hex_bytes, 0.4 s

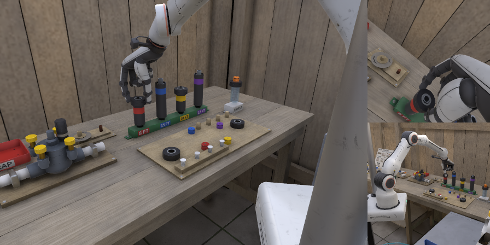R -158 297 872, -1 100 0, -74 -1 67, 20, tips 2 37 178, 42 93 179, 9 64 99, -14 59 89, -31 58 80. Base. Camera 1218, 0 41 91, 100 -1 0

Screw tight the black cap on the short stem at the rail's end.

800800800800800800E7088A7F07E477D82B7FD800800800800800800800800800800800800
